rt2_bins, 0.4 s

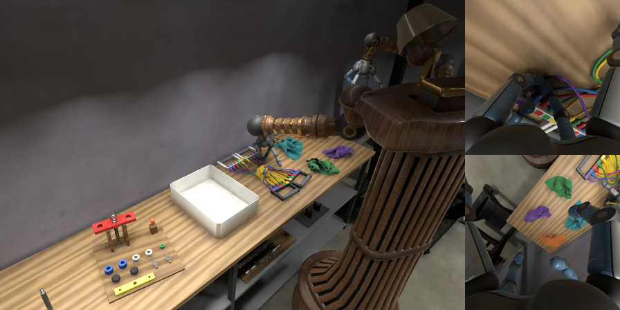R 570 -152 526, 0 0 -100, 88 47 0, 163, tips 0 -148 155, 79 1 179, 0 35 132, -80 0 179. L 723 332 18, 1 0 -100, -91 -41 -1, 163, tips 0 149 155, 10 0 177, 0 -34 132, -3 0 174. Base. Camera -903 1095 1170, 80 -26 -54, -28 -96 5

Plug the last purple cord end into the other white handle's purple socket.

0 128 128 128 128 128 128 43 128 128 128 128 128 128 128 128 128 128 128 128 127 128 128 128 128 128 42 128 128 128 126 128 128 128 128 128 126 127 129 128 128 128
